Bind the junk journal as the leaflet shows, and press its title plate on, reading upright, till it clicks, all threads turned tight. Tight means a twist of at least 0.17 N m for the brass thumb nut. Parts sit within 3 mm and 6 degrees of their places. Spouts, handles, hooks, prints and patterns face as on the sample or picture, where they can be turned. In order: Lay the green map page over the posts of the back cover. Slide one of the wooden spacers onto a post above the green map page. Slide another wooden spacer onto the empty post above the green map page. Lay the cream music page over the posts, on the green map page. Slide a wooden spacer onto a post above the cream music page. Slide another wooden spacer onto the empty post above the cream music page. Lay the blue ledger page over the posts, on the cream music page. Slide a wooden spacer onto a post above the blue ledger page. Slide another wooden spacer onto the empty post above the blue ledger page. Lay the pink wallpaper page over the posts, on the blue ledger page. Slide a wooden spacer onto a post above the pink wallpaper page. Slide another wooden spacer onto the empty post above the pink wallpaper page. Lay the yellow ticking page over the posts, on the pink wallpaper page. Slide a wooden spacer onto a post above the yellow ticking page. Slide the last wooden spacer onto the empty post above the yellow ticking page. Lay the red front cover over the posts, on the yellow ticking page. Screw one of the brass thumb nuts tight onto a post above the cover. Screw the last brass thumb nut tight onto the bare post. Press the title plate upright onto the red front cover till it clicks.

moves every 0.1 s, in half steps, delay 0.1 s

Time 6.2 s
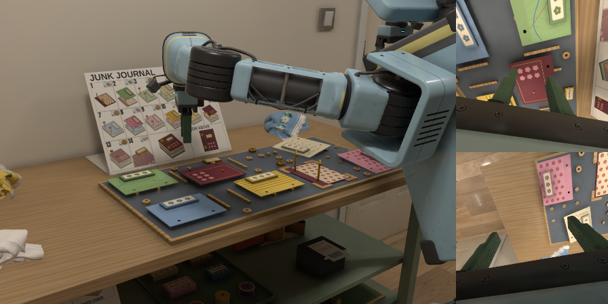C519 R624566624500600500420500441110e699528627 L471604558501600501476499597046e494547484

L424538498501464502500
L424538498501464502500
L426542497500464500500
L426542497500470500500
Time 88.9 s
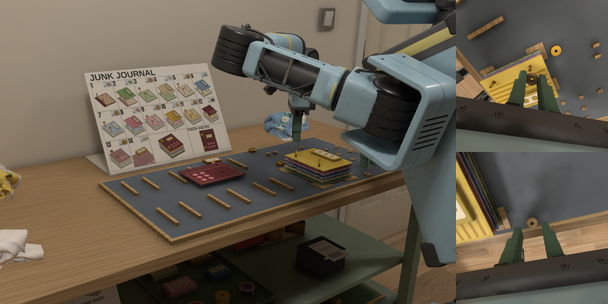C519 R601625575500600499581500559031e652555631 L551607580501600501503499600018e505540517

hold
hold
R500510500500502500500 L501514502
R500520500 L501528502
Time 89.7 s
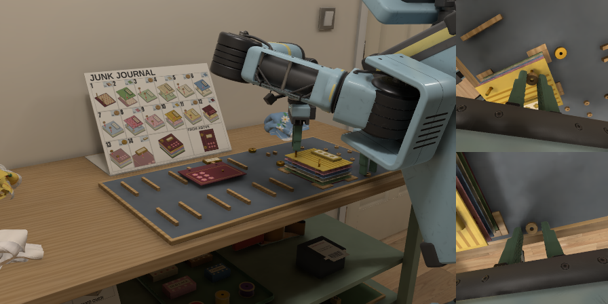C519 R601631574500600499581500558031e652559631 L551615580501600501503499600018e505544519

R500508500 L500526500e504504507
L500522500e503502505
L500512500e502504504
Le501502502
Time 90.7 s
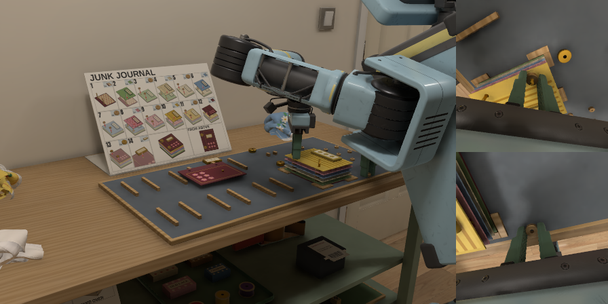C519 R601632574500600499581500558019e652560631 L551619580501600501503499600018e505545520

L500500500500500500500
hold
R500496500 L498494501
R500490500 L498484501
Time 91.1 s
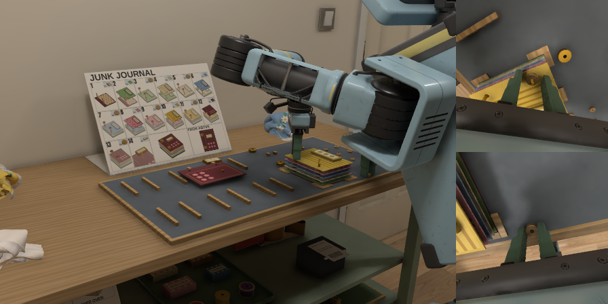C519 R601632574500600499581500558019e652560631 L551619580501600501504499600031e505545519

R500476500 L493470499500498500500
R499458498 L479460495500494500500
R488448495e494464497 L457466492500488500500
R471446488e475462488 L432482487500478500500
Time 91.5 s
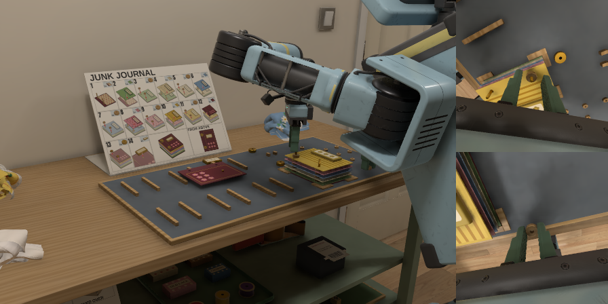C519 R600623574500600499581500558019e651555631 L546612579501600501499499600031e504542515

R451450481e455468479 L414498483500470500489
R437458475e442474472 L410510481500466500500
R428466473 L420514482500466500500
R426472472 L439510488500466500500
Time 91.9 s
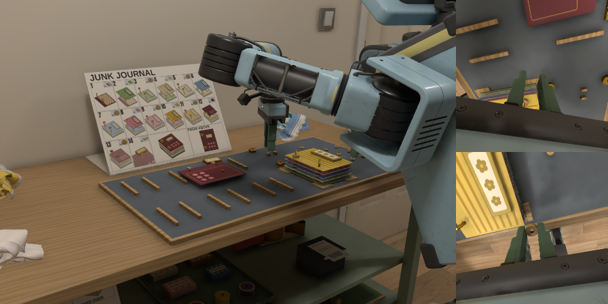C519 R587614569501600500581500558019e640549626 L527613575501600501474499597020e498544504

R425476470 L451510490500464500500
R425478470 L455510493500464500500
R430480472 L454510491500466500500
R440484478e454488461 L454510491500466500500
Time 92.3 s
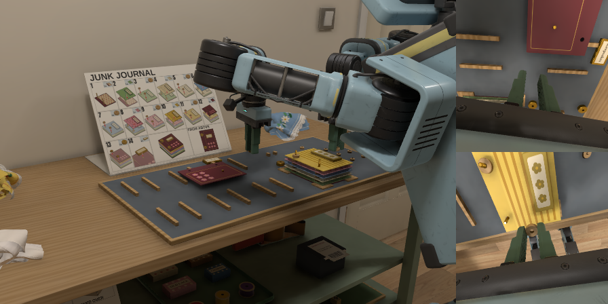C519 R571609563501600500581500558019e627548617 L517615573501600501450499586020e497546499

R455490484 L454510491501464502500
R471496488 L455510493501464502500
R485500494 L454512491500468500500
R495500498 L452514492500472500500
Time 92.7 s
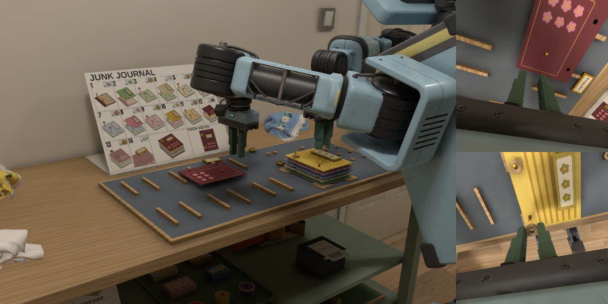C519 R564608560500600500581500558019e621547612 L506617571501600502429499570020e495547495

L459518491500478500500e498504492
L471518493
R500500500 L483512498500496500500
hold
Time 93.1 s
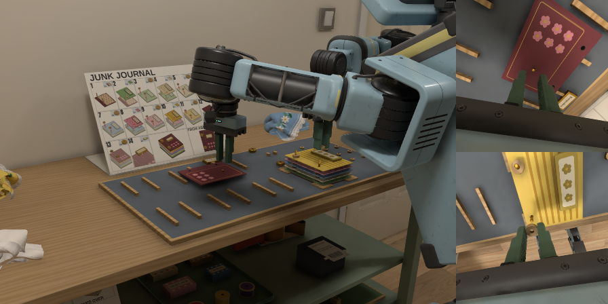C519 R564608560500600500581500558019e621547612 L499620570501600502422499562020e495549494

hold
hold
R500516500 L500508500501502502500
R500530500 L500518500
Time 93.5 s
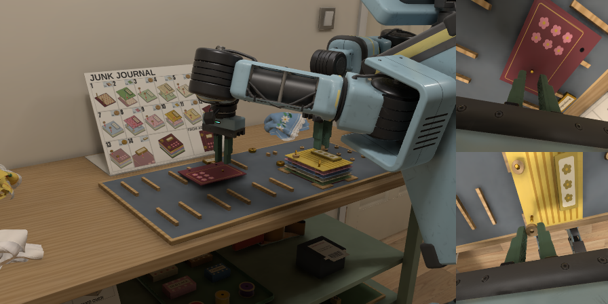C519 R564608560500600500581500558019e621547612 L499621570500600502422499562020e495549494

R500534500 L500526500
R500532500 L501526502
R500528500 L500522500
R498526501 L500514500
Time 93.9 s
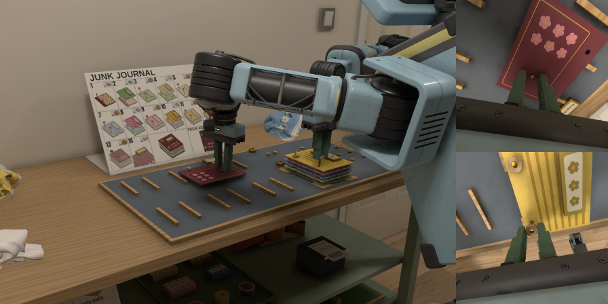C519 R564616560500600500581500558019e621552612 L499627570500600502422499563020e495551494

R500526500 L500506500
R500522500
R500512500
hold
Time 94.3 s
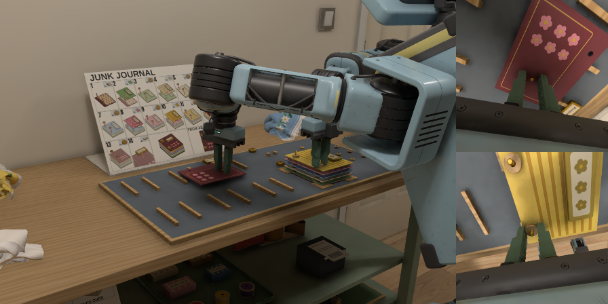C519 R564620560500600500581500558019e620554612 L499627570500600502422499563020e495552494

hold
L500500500500500500480
hold
hold
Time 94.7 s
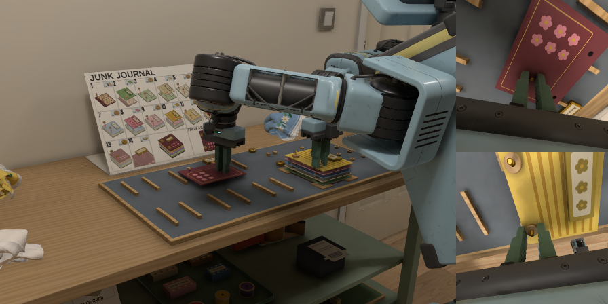C519 R564620560500600500581500558019e620554612 L499627570500600502422499563005e495552494

hold
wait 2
R500500500500498500513
hold
R500500500500500500500
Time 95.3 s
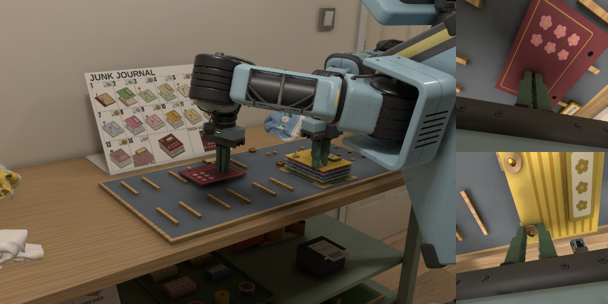C519 R564620560500600500581500559032e620554612 L499627570500600502422499563004e495552494

hold
R500494500 L503494501
R500480500e502480499 L508484502
R502464508 L519474506500494500500
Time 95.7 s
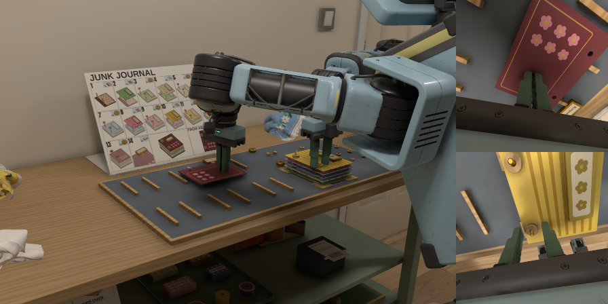C519 R564619560500600500581500559032e620553612 L500626570500600502422499563004e495551494

R504452520 L537468509500484500500
R510458544500498500500 L549470510498476501500
R514472576500496500500 L549474510498470501500
R521490598500496500504 L547480511500466500500
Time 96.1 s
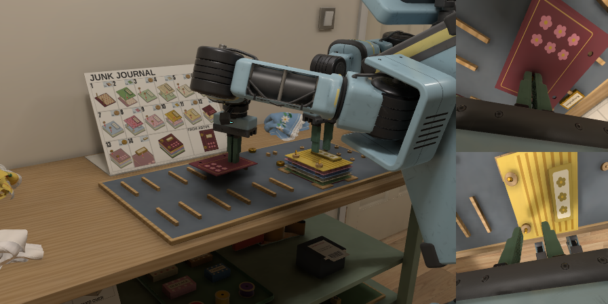C519 R566610570500600500580500560032e627548617 L509620572499600501413499549004e496547497

R522504604500494500500 L547484511499464498500
R522510607500494500500e559506538 L549484510499464498500e509480520
R522512607500494500500e559506534 L549484510500464500500
R522510607500494500500e554506528 L547484511500464500500
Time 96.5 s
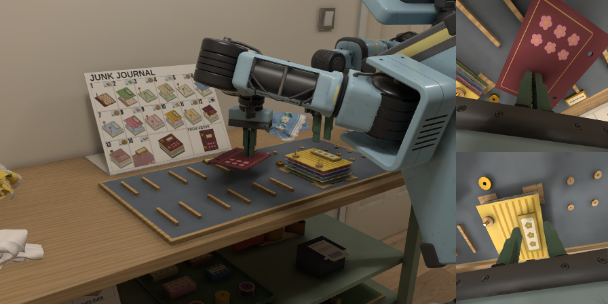C519 R570612593500600499577500563036e641550626 L520616575500600501403499523004e498544502

R522512607502494499500 L547484511500464500500
R522510607502494499500 L547484511500464500500
R522512607500494500500 L547486511499464498500
R521514602500494500500 L547486511499464498500
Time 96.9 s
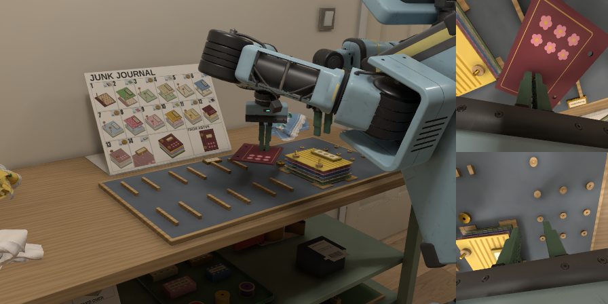C519 R575614617500600500574500567036e651553631 L531613577500600501400500496004e500541507

R519516594 L546486509500464500500
R515516574500498500500e519504506 L546484509500464500500
R510516547 L547484511500464500500
R503512523 L547484511500464500500
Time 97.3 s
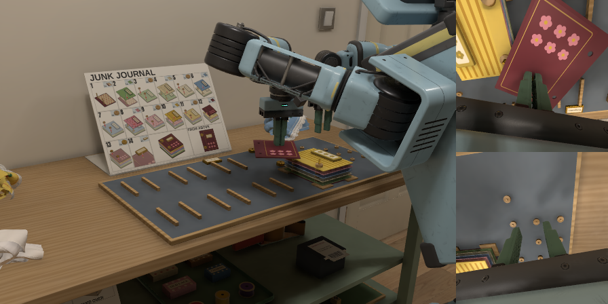C519 R578618633500600499573500568036e655555632 L541609579500600501405501469004e504538513

L549486510500464500500
R501500502503500501500 L547486511500464500500e525476530
L547486511500464500500
L549488510499464498500
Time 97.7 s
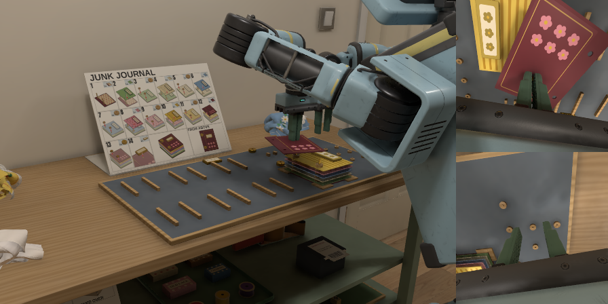C519 R579618634500600500573500569036e656555633 L551606581500600501417500444004e509533519

L550492512499466498500
L547502511500468500500
L544514510500472500500
L533522507500480500500
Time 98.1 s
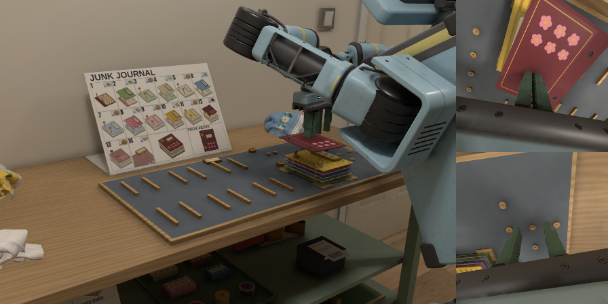C519 R579618634500600500573500568036e656555633 L562607584501600500433501426004e514532526

L518526504500488500500
L507520501
hold
L500502500
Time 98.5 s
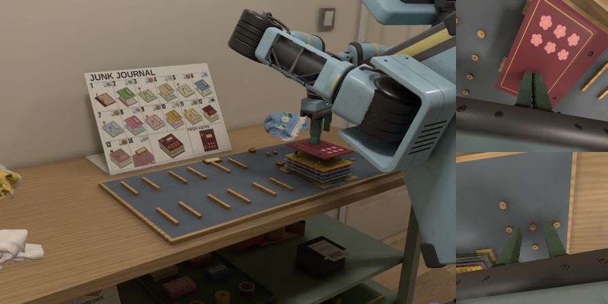C519 R578618634500600500573500568036e656555633 L565611584501600500437501422004e515533528

hold
hold
L500506500
L501514502
L501518502
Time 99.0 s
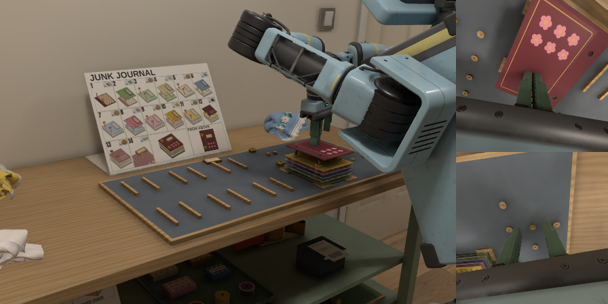C519 R579618634500600500573500568036e656555633 L565612584501600500437501422004e515534529

L500518500
L500516500
L500516500
hold
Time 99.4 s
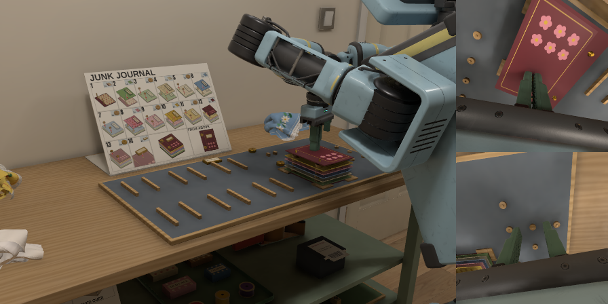C519 R579618634500600500573500568036e656555633 L565616584501600500437501422004e515536530

hold
hold
L500502500500500500513
hold
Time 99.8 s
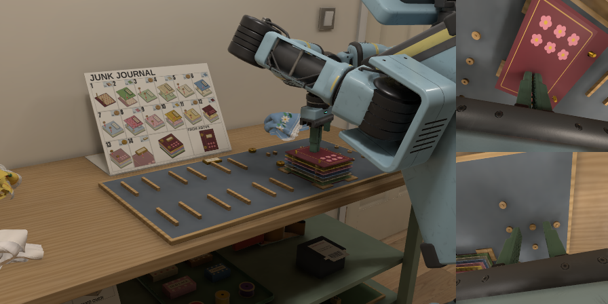C519 R579618634500600500573500568036e656555633 L565617585501600500437501422012e515536530

hold
L500500500
L498494501
L496484505
L480476513500494500500
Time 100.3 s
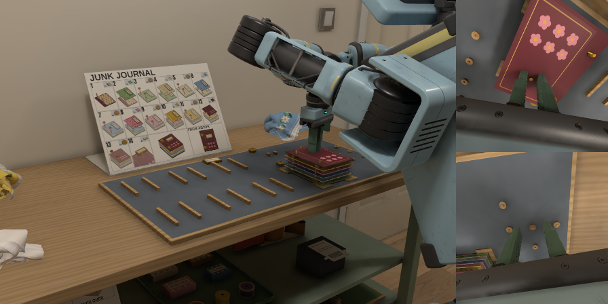C519 R579618634500600500573500568036e656555633 L564616585501600500437501422017e515536530

L456478524498488501500
L432488535498480501500e493500492
L415504544500470500500e489512492
L414514547500464500519e493518499
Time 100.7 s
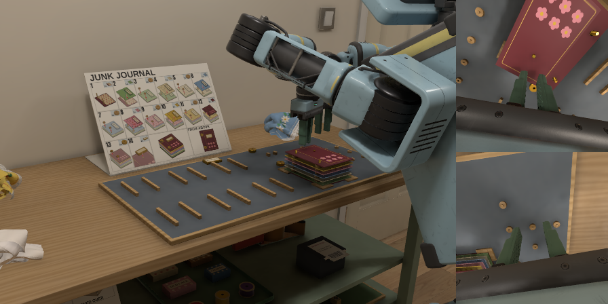C519 R579618634500600500573500568036e656555633 L553612591500600500447500415017e513536528

L426518545500464500500
L445514541501464502500
R500500500 L461512537501464502500
L469510535501464502500
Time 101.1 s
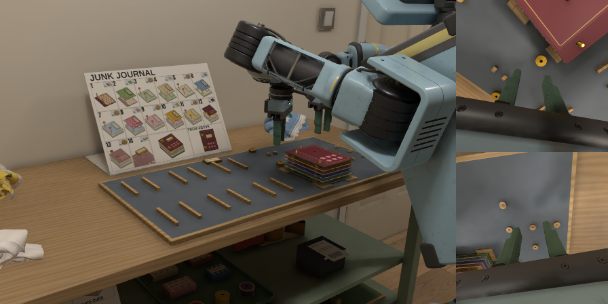C519 R579618634500600500573500568036e656555633 L538615600501600500473500404036e514540530

L472508536501462502500
L474510537500462500500
L475510538500464500500
L475510538501464502500
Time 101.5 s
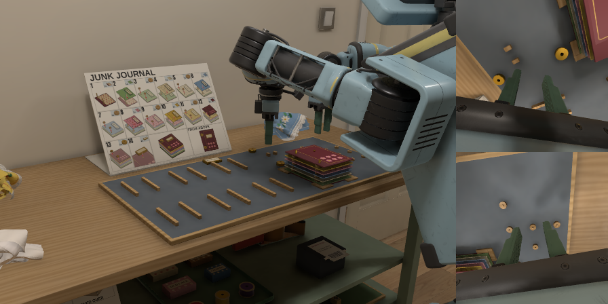C519 R578618634500600500573500568036e656555633 L532617608501600500501500400036e518544536

L476510540501464502500
L476512543502466499500
L474516544502468499500
L474518537501476502500
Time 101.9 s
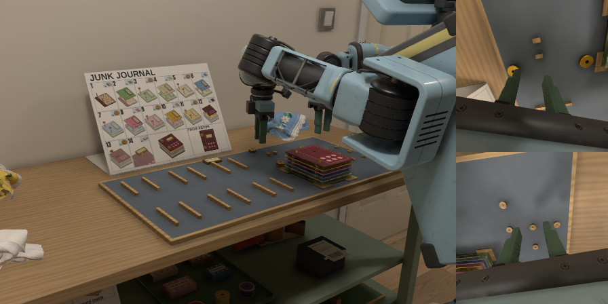C519 R579618634500600500573500568036e656555633 L527620617501600500527500404036e524550542

L480518527
L488514516
L496506505500500500500
L500500500
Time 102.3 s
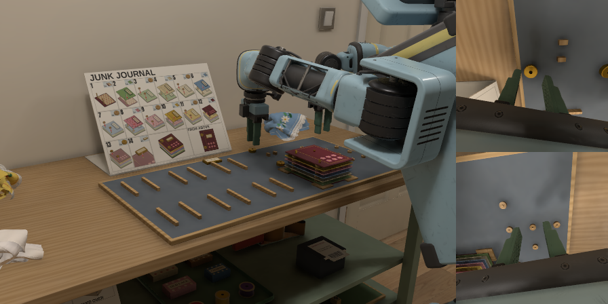C519 R578618634500600500573500568036e656555633 L523623622501600500535500406036e529555546

hold
hold
L501510502
L499520503501498502500
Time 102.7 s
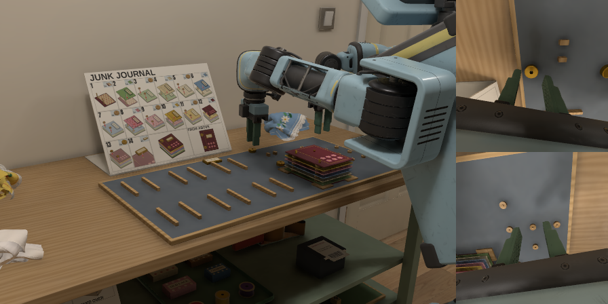C519 R578618634500600500573500568036e656555633 L523623622501600500535500406036e529555546

L501526502
L500526500
L500522500
L498514501
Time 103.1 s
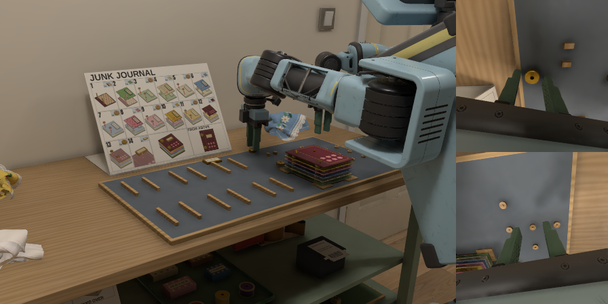C519 R578618634500600500573500568036e656555633 L523629623500600501536501407036e529558547

L498506501
hold
L500500500500500500464
hold
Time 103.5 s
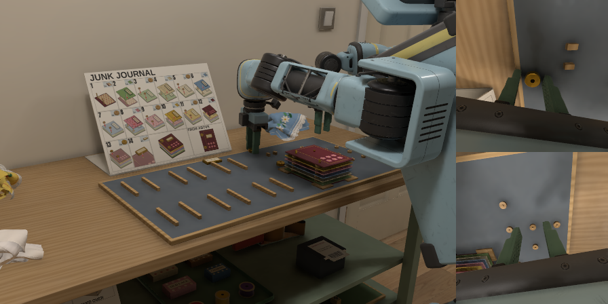C519 R578618634500600500573500568036e656555633 L523630623500600501536501407036e529559547

hold
hold
hold
hold
L501490497
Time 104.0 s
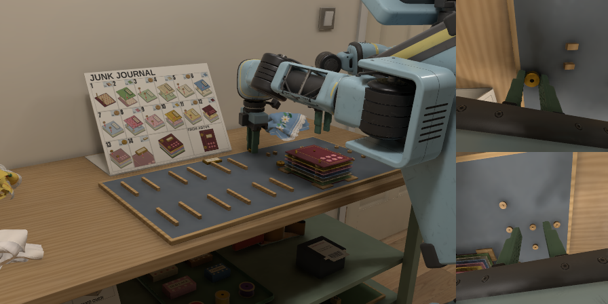C519 R578618634500600500573500568036e656555633 L523630623500600501536501407024e529559547

L505476493
L514456479
L526446461500498500500
Re500502500 L538446441500496500500e453428448
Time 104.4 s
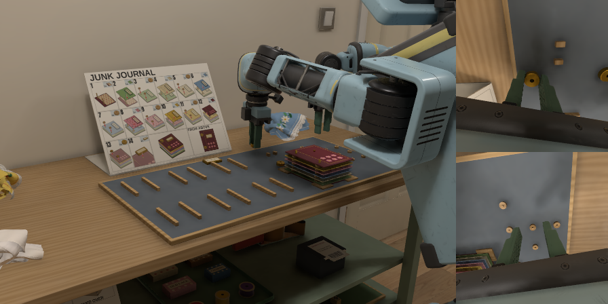C519 R578618634500600500573500568036e656555633 L526622618499600501536501407024e524550542

L548454424499496498500e455430442
L553462417499496498500e461436441
L556466415499496498500
L556468415499496498500
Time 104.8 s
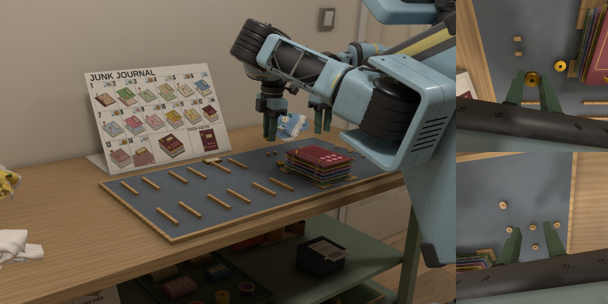C519 R578618634500600500573500568036e656556633 L537613601500600502539502408024e515536529

L554468416499496498500
L551472422497496499500
L545476432
L534486450
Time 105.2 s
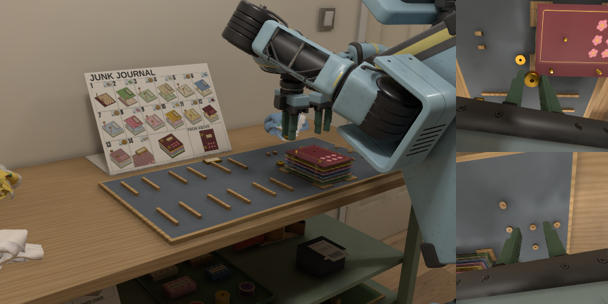C519 R578618634500600500573500568036e656556633 L548607584500600501541501409024e512527520

L520496471499498498500
L508500486
L503500496
hold
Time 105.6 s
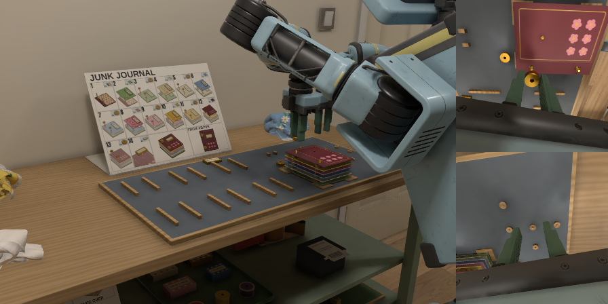C519 R578618634500600500573500568036e656556633 L551606580501600501542500409024e511526518

hold
L500508500
L500518500e503502505
L501528502
L501532502
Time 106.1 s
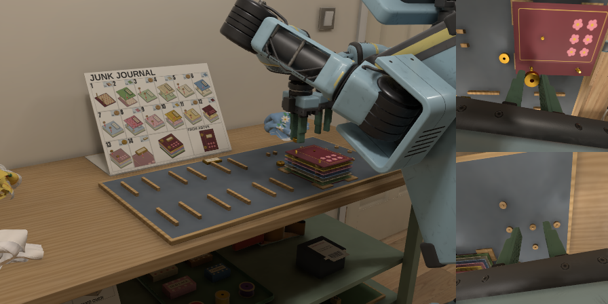C519 R578619634500600500573500568036e656556633 L551609580501600501542500409024e512527519

L500526500
L500518500
L500514500
L500512500
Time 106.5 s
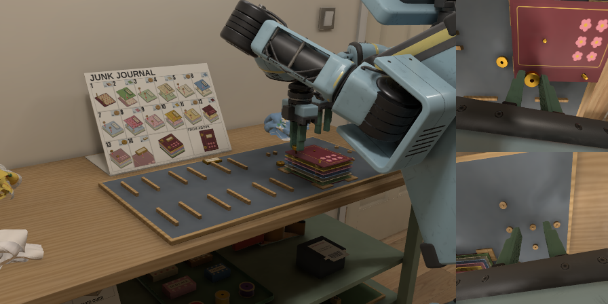C519 R578618634500600500573500568036e656556633 L551614580501600501542500409024e511529521

hold
hold
L500504500500522500500
L500504500500548500500
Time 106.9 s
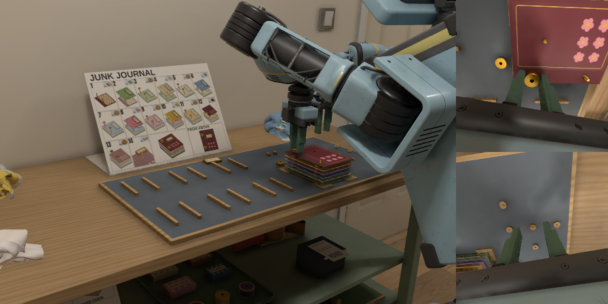C519 R578618634500600500573500568036e656556633 L551615580501600500540500408024e511530521

L500504500500576500500
L500506500502596499500e492516498
L500506500502606499500
L500506500500608500500
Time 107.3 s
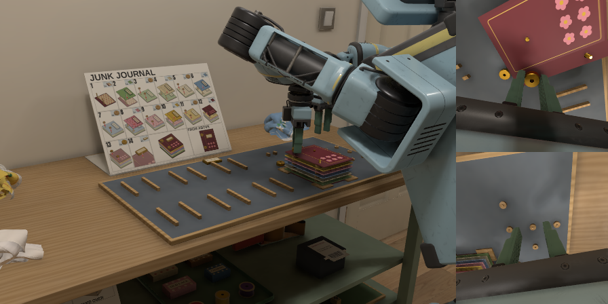C519 R578618634500600500573500568036e656556633 L551615580501600501481501402024e509533520

L500506500500606500500
L500506500500606500500e492516498
L500506500500608500500
L498506501500608500500
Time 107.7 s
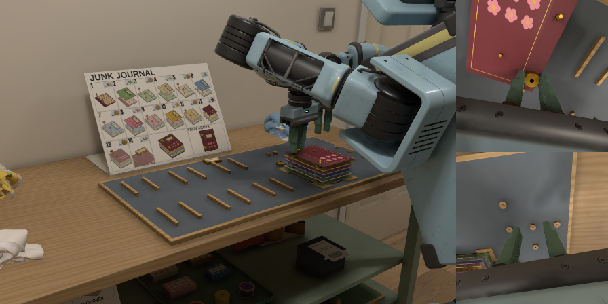C519 R578618634500600500573500568036e656556633 L551615580500600501416500445024e508537520

L498506501500608500500e495514498
L498506501500608500500
L498506501500608500500
L498506501499608498500e495514498
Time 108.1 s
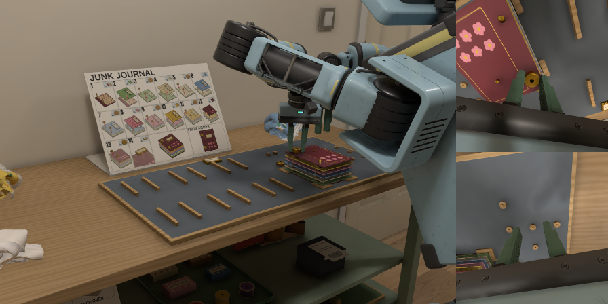C519 R579618634500600500573500568036e656556633 L551615580500600501403500523024e507540519

L498506501500608500500
L498504501500606500500
L498504501500606500500e498510501
L498504501500608500500
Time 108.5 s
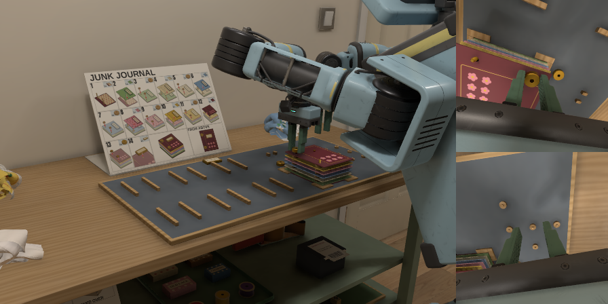C519 R579618634500600500573500568036e656556633 L551615580500600501448500586024e506542519

L498504501500608500500
L498504501500606500500
L498504501500608500500e498512501
L499504503500608500500
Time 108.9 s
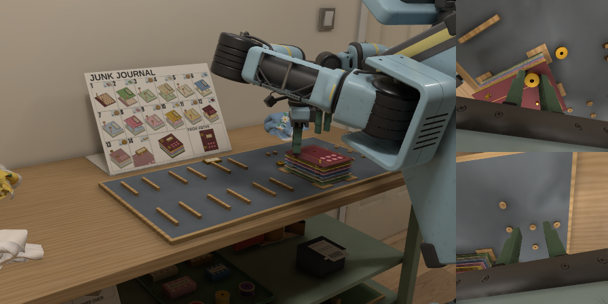C519 R579618634500600500573500568036e656556633 L551615580500600501526499597024e505544519

L499504503500606500500
L499504503500608500500e497508499
L500504500500608500500
L501504502500606500500
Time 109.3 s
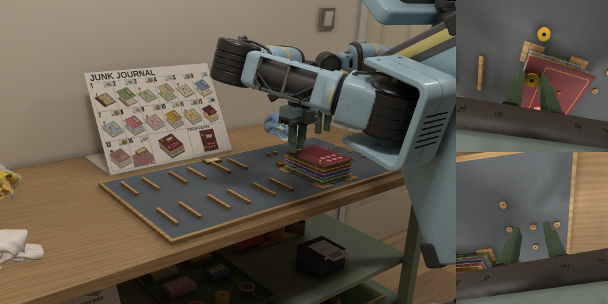C519 R578618634500600500573500568036e656555633 L551615580501600501582499557024e505546519

L501504502500606500500e499506503
L501504502500604500500
L500504500500586500500
L500504500500562500500
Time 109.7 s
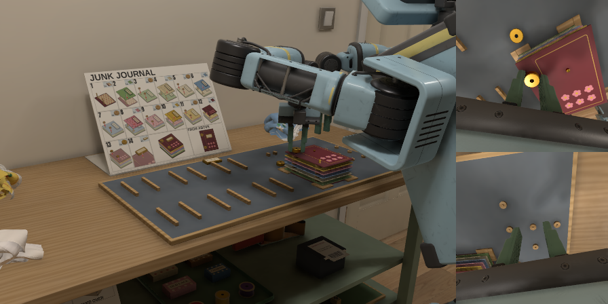C519 R578618634500600500573500568036e656556633 L551615580501600501597500474024e504548519

L500504500500534500500
hold
hold
L501504502500500500510
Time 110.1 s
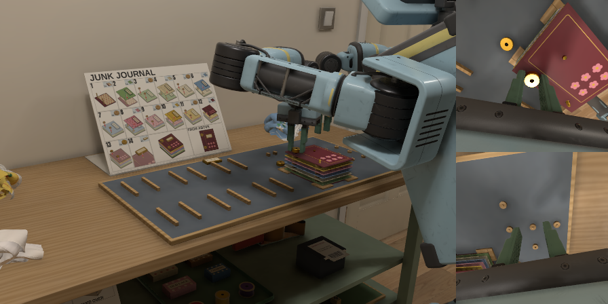C519 R579618634500600500573500568036e656556633 L551615580501600501589500454024e504548519

L501504502500500500508
hold
hold
L500500500500496500500
